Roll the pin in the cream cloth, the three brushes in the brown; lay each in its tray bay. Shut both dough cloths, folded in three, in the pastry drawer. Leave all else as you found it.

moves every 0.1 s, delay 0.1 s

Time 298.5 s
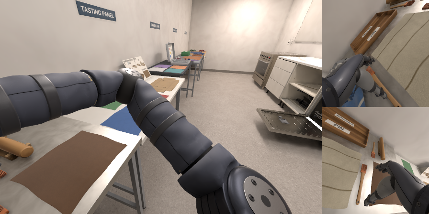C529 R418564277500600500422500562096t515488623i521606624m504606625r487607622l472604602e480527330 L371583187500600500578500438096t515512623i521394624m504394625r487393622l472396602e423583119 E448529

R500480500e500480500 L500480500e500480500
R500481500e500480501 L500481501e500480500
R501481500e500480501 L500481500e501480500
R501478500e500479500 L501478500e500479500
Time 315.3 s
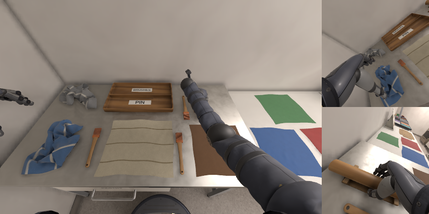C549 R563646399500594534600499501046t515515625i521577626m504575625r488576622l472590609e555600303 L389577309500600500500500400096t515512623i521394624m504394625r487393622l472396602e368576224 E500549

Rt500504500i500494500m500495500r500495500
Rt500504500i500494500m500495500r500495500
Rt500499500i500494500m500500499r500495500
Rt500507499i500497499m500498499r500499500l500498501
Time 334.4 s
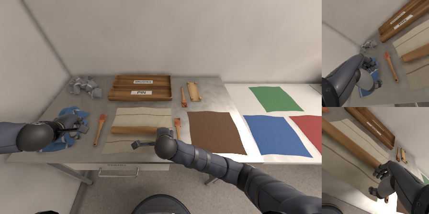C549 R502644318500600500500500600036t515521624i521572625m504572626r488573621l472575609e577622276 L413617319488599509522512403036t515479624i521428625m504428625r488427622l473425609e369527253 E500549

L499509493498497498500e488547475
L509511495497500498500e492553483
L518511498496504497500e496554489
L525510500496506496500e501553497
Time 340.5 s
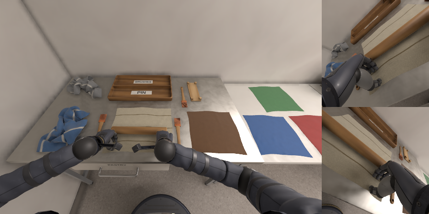C549 R502651318500600500500500600027t515525624i521567625m504567625r488568621l472569609e578623274 L442651321500600500500500400027t515475624i521433625m504433625r488433622l473431609e377596247 E500549

R500503503t500504500i500495500m500495500r500496500l501494500 L500504503t500495500m500505500r500505500l500505500
R500503504i500495500m500495500r500496500l501494500 L499504503i500504500m500505500r500505500l500505500
R500502504t500504500i500495500m500495500r500496500l500494500 L499504503t501494500i500504500m500505500r500505500l500505500
R500502504t500504500i500495500m500495500r500496500l500494500 L499503504t501494500i500505500m500505500r500505500l500505500
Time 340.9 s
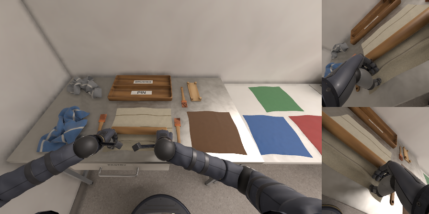C549 R502651320500600500500500600018t515528624i521562625m504561625r488563621l473562610e577623274 L442651322500600500500500400019t514472625i521438625m504439625r488440622l472437609e377597248 E500549

R500503504t500504500i500494500m500495500r500496500l500494500 L499503504t501493500i500505500m500505500r500505500l500505500
R500503503t500505500i500494500m500495500r500496500l500494500 L499503504t500493500i500505500m500505500r500505500l500505500
R500502503t500505500i500494500m500495500r500496500l500494500 L499503503t500493499i500505500m500505500r500506500l500505500
Rt500505500i500494500m500495500r500496500l500495500 L499504502t500492499i500505500m500505500r500506500l500505500
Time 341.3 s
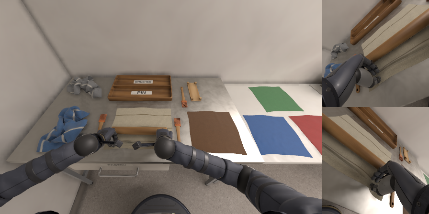C549 R502651321500600500500500600008t515532624i521556626m504555626r488558621l472554610e577623275 L442651323500600500500500400008t515467625i521444625m504445626r488446622l472443609e378597249 E500549

R500503501t499505500i500493499m500494500r500496500 Lt500493500i500505500m500506500r500506500l500506500
Rt499505500i500494498m500495500r500496500 Lt500494500i500506500m500505500
Rt500506500r500495500 Lt500492499i500506498m500505499
Rt500507498i500496499m500498499r500494500 Lt501485495i499508497m500505498
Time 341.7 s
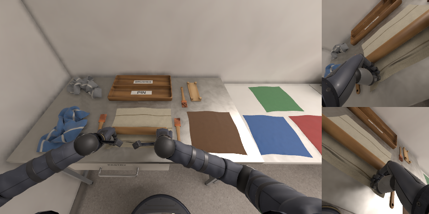C549 R501651321500600500500500600000t515536625i521550625m504549626r488553621l472549610e577623275 L442651324500600500500500400000t515463626i521448626m504450626r487453622l472450609e378597249 E500549

Rt502519493i499492497m500494497 Lt502473489i499512495m501508496
R501502500t503530487i498487494m501492495 Lt504464483i498513493m501511494
Rt504530485i498484492m501491495 Li498513494
hold
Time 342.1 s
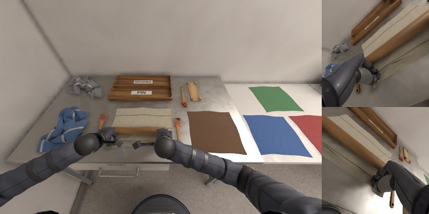C549 R502651321500600500500500600000t514542624i521548625m504545624r488547622l472549610e577623275 L442651324500600500500500400000t514461625i522455624m504451626r487453622l472451609e378597249 E500549

Rt504526487 Lm503510495
Rm501494497
hold
hold
R500499501 L500501500
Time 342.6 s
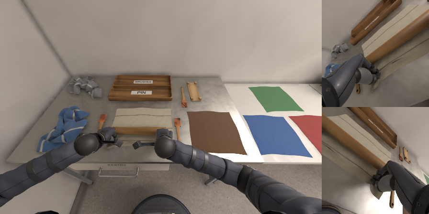C549 R502651321500600500500500600000t513545623i521549625m503544624r488547621l472549610e577623275 L442651324500600500500500400000t514460625i522454624m503451626r487453622l472451609e378597249 E500549

R500496502 L500498501
R499491504 L500494503
R499489505 L500490504
R500489505 L499489505
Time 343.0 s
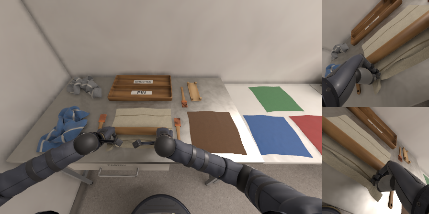C549 R502649322500600500500500600000t513545623i521549625m503544624r488547621l472549610e577622275 L442649324500600500500500400000t514459625i522454624m503450626r487453622l472451609e378597249 E500549

R501489506 L499490505
R500490507 L500491506
R500491507t503513495i499492496m501501499r500504500l500504500 L500491507
R500492508 L500491508
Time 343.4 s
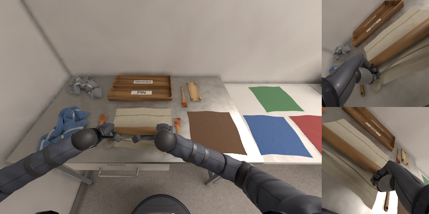C549 R502644324500600500500500600000t513545623i521549625m503544624r488547621l472549610e576621278 L442645326500600500500500400000t514459625i522454624m503450626r487453622l472451609e378596251 E500549

R500492510t503512495m501501499 L500492509
R500493511t502510496i499492497m501500499 L501493510
R500494510t501503498i499495498m500501500 L500493510
R500495509t500498500i500498499m500503501 L500494509
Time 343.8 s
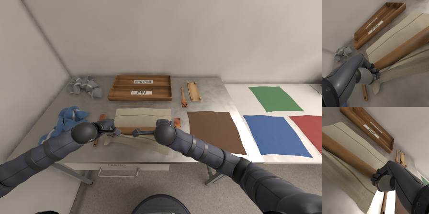C549 R502641329500600500500500600000t514546623i522552626m504547624r488551621l472553610e575620281 L442641330500600500500500400000t514459625i522454624m503450626r487453622l472451609e379596254 E500549

R500496507t500498500m499502501 L500497506
L500499503
Ri500498500 L500499501
hold
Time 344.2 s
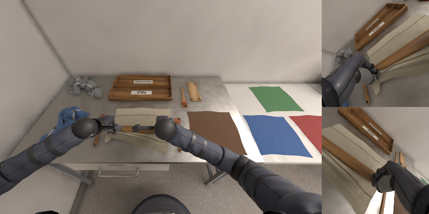C549 R502639332500600500500500600000t514543623i522552625m503549625r488551621l472553610e574619282 L442640333500600500500500400000t514459625i522454624m503450626r487453622l472451609e379597256 E500549

hold
Ri499498499
Rm501500500
L500501499
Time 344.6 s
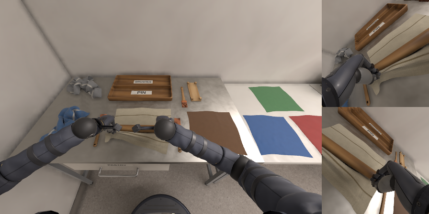C549 R502639331500600500500500600000t514542623i522551626m503550625r488551621l472553610e574619282 L442640333500600500500500400000t514459625i522454624m503450626r487453622l472451609e379597256 E500549

hold
hold
Rm500499500
hold
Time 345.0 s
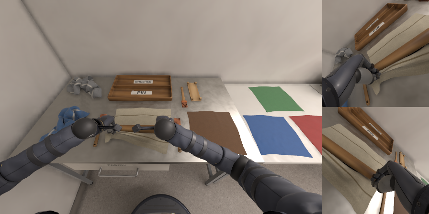C549 R502639331500600500500500600000t514542623i522551626m504549625r488551621l472553610e574619282 L442640333500600500500500400000t514459625i522454624m503450626r487453622l472451609e379597256 E500549

hold
R499500498t500499500i500501500m500502500r499503501l500502500
R499501496500501500500t500488501i501510501m500514502r500508501l498510501
R498501493500502500500t500477501i502522501m499522500r500519501l500518501
R497502491500502500500t500476501i500523501m500524500r500521500l500519500
R497503491500502500500i499514499m500515499r500515499e498502498
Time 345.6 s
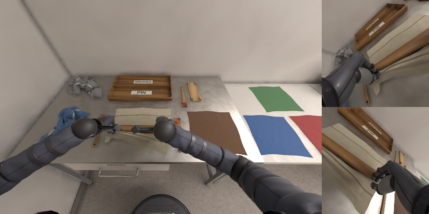C549 R501639330500600500501500600015t514532624i523561627m504562626r488560622l471563611e573619281 L442640333500600500500500400000t514459625i522454624m503450626r487453622l472451609e379597256 E500549

R498503492500503500500t501493500i498508499m501508500r500509499l501510499e498502499
R498503493500503500500t501498500i499503499r500505499 L501500500
R497504493500503501500m500501500l501504499
R498504494500503500500
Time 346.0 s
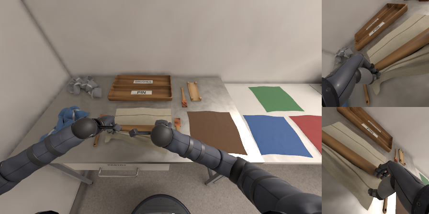C549 R500641326500600500505500600046t515516624i521577626m504577626r487576622l472578610e572620280 L442640333500600500500500400000t514459625i522454624m503450626r487453622l472451609e379597256 E500549

R499504495500503500500
R499505495
R499506496500501500500
R499506497
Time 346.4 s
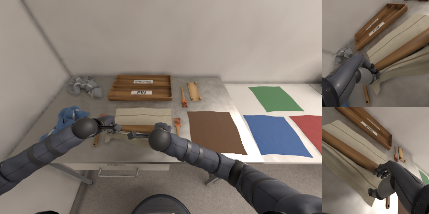C549 R499643324500600500509500600046t515516624i521577626m504577626r487578621l473580609e571622279 L442640333500600500500500400000t514459625i522454624m503450626r487453622l472451609e379597256 E500549

R499506498
R499507498
R500509498
R500509498
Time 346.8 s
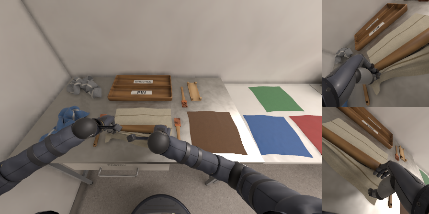C549 R499645323500600500510500600046t515516624i521577626m504577626r487578621l473580609e571623277 L442640333500600500500500400000t514459625i522454624m503450626r487453622l472451609e379597256 E500549

R500509498
R500507499
R500505500
R500503500
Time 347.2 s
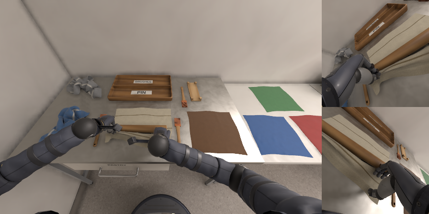C549 R499649322500600500510500600046t515516624i521577626m504577626r487578621l473580609e571624275 L442640333500600500500500400000t514459625i522454624m503450626r487453622l472451609e379597256 E500549

hold
hold
hold
R500501500
R500503500
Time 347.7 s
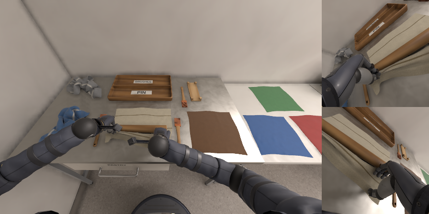C549 R499650322500600500510500600046t515516624i521577626m504577626r487578621l473580609e572624275 L442640333500600500500500400000t514459625i522454624m503450626r487453622l472451609e379597256 E500549

R500504500
R500505499
hold
Rt501501500
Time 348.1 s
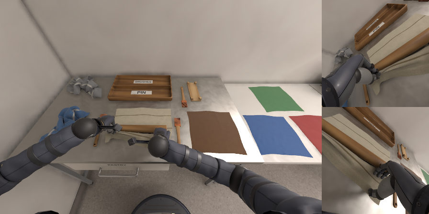C549 R498651322499600500510500600046t514516624i521577626m504577625r487578621l473580609e572624275 L442640333500600500500500400000t514459625i522454624m503450626r487453622l472451609e379597256 E500549

hold
Rm501500500
R501504500
hold
Rm500501500
hold
Ri499500500
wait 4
Rt501505501i500495500m500496501r500495500l500494500
R501504501t500505500m500496500
R501505502i501495500m500495500l500494500
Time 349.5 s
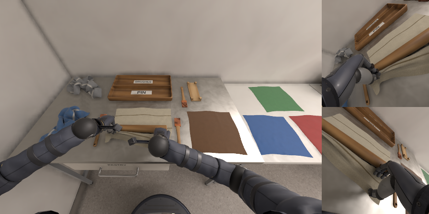C549 R499651322499600500510500600045t515516624i520576625m504577625r487577621l473578609e572624275 L442640333500600500500500400000t514459625i522454624m503450626r487453622l472451609e379597256 E500549

R501505503t500506500i501495500m500495500r500496500l500495500
R501504503i500495500m500495500r500496500l500495500
Ri500495500m500495500r500496500l500495500
R501504502t501505500i500495500m500495500r500496500l500495500
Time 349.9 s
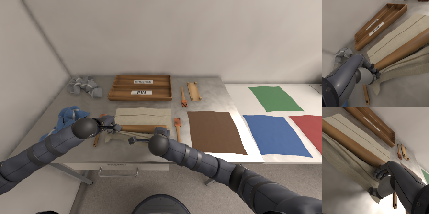C549 R499651323499600500510500600034t514521625i521569625m504570625r487571621l472570609e572624276 L442640333500600500500500400000t514459625i522454624m503450626r487453622l472451609e379597256 E500549

R501504503t501506500i500495500m500495500r500496500l500495500
R501504503t501506500i500495500m500495500r500496500l500495500
R501503503t501506500i500494500m500495500r500496500l500495500
R501503503t500507500i500494500m500495500r500496500l500495500
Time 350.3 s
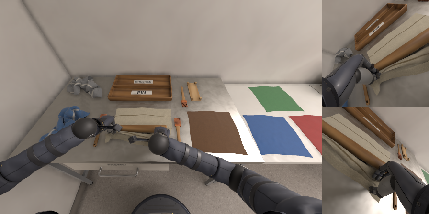C549 R499650324499600500510500600024t515524625i521563626m504564625r487566621l472564609e571624276 L442640333500600500500500400000t514459625i522454624m503450626r487453622l472451609e379597256 E500549

R501503503t500507500i500494500m500495500r500496500l500495500
R501504503t500506500i500494500m500495500r500496500l500495500
R501504503t500507500i500494500m500495500r500496500l500495500
R501503503t501507500i500494500m500495500r500496500l501495500
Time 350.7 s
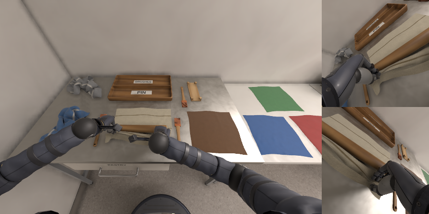C549 R499650325499600500510500600011t514531625i521556626m504558625r487561621l472558609e571623276 L442640333500600500500500400000t514459625i522454624m503450626r487453622l472451609e379597256 E500549

R501503504t501507500i500493499m500495500r500496500l501495500
R501504503t501508499i500493498m500494499r500496500l500495500
Rt501504499m500493499r500496500l500496500
Rm500494499r500495500l500497500
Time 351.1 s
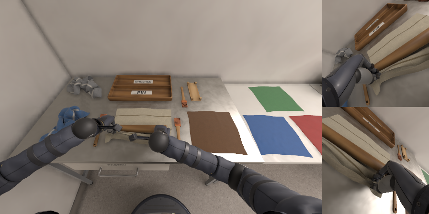C549 R499650326499600500510500600004t514533626i521551626m504554626r487556621l472552609e571623277 L442640333500600500500500400000t514459625i522454624m503450626r487453622l472451609e379597256 E500549

R501504501m500494500r500495500
R501503500t502518495i499494498m500498498r500494500
Rt503529489i498488495m500496496
Rt504537484i498483492m500494495
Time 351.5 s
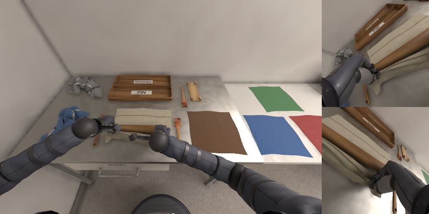C549 R499650326499600500510500600000t515534626i522549625m504549626r487550622l472549609e571623277 L442640333500600500500500400000t514459625i522454624m503450626r487453622l472451609e379597256 E500549

R501504500i498483492
hold
hold
hold
R502501501
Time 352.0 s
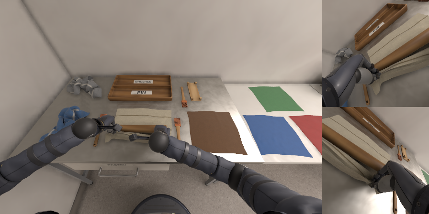C549 R499650326499600500510500600000t514538625i520550626m503551625r487547621l472549609e571623277 L442640333500600500500500400000t514459625i522454624m503450626r487453622l472451609e379597256 E500549

R503498502499499499500
R503494504500498499500
R503491505500498500500i499481491
R503490506500498500500
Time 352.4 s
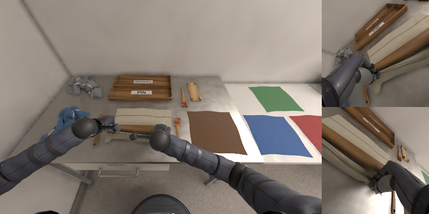C549 R500649327500600500508500600000t514539625i520551626m503550625r487547621l472549609e572623277 L442640333500600500500500400000t514459625i522454624m503450626r487453622l472451609e379597256 E500549

R503490507500498499500
R503490507500498499500
R503491507500498500500
R503492508500498500500
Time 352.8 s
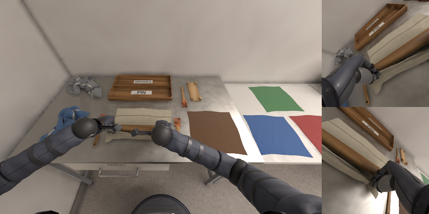C549 R501645330501600500505500600000t515539625i522551626m503550625r487547621l472549609e572621280 L442640333500600500500500400000t514459625i522454624m503450626r487453622l472451609e379597256 E500549

R503491509500498500500
R504492509500498500500
R503493509500498500500
R503495508500498500500
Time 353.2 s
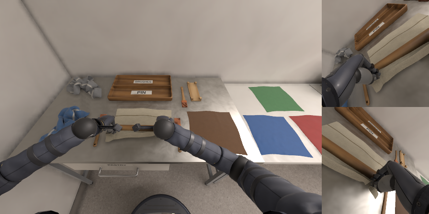C549 R502641333501600499502500600000t515540625i522551626m503550625r487547621l472549609e573619282 L442640333500600500500500400000t514459625i522454624m503450626r487453622l472451609e379597256 E500549

R502496506
hold
hold
hold
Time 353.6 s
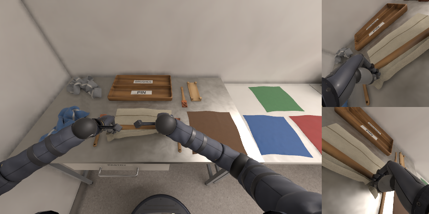C549 R503639336501600499500501600000t515540625i522551626m503550625r487547621l472549609e574618284 L442640333500600500500500400000t514459625i522454624m503450626r487453622l472451609e379597256 E500549

hold
hold
R501499502 L500499503
R501499505 L500499506
R501498507 L500498509
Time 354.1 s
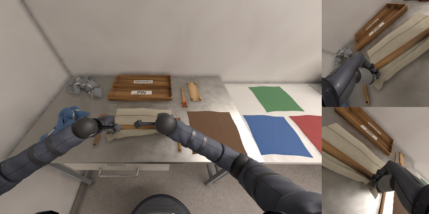C549 R503639336501600499500501600000t515540625i522551626m503550625r487547621l472549609e574618284 L442639333500600500500500400000t514459625i522454624m503450626r487453622l472451609e380597257 E500549

R501498509 L499498512
R501498510 L499498514
R500499511e501495506 L500499513
R500499511 L500499513
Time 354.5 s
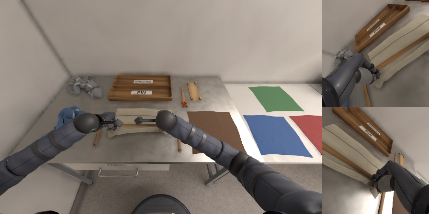C549 R503639340501600499500501600000t515540625i522552626m503550625r487547621l472549609e573617285 L442639338500600500500500400000t514459625i522454624m503450626r487453622l472451609e381598260 E500549

R501500511 L500500513500499500500
R501500511 L500500513
R500500512 L499501513
R500501512 L499501513
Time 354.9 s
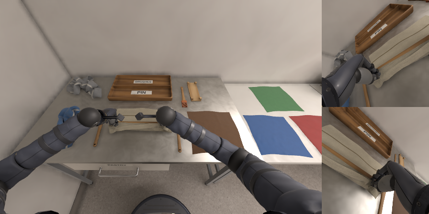C549 R503639345501600499500501600000t515540625i522552626m503550625r487547621l472549609e573615288 L442639344500600499501499400000t514459625i522454624m503450626r487453622l472451609e384599263 E500549

R500501512 L500501513
R500501510 L500501510
R501501507 L500501507
hold
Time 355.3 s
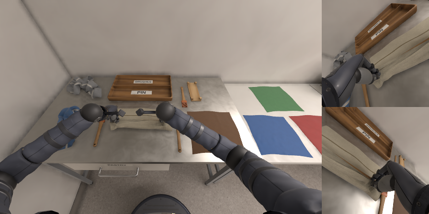C549 R503639350501600499500501600000t515540625i522552626m503550625r487547621l472549609e572614289 L442639349500600499501499400000t514459625i522454624m503450626r487453622l472451609e386600266 E500549

R500501501
hold
hold
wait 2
R501500502 L500500503
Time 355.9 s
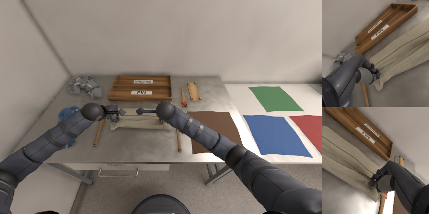C549 R503639351501600500500500600000t515540625i522552626m503550625r487547621l472549609e571614290 L442639350500600500501500400000t514459625i522454624m503450626r487453622l472451609e387600267 E500549

R501500505 L500500506
R500501509 L500501510
R500502511 L500501512
R500502512 L500501512
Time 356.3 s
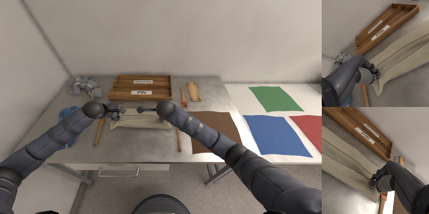C549 R503639354501600500500500600000t515540625i522552626m503550625r487547621l472549609e571613291 L442639353500600500501500400000t514459625i522454624m503450626r487453622l472451609e388601269 E500549

R500502511i497480491 L499502512
R500502511 L499502512
R500502511 L500503512
R500504511 L500504512
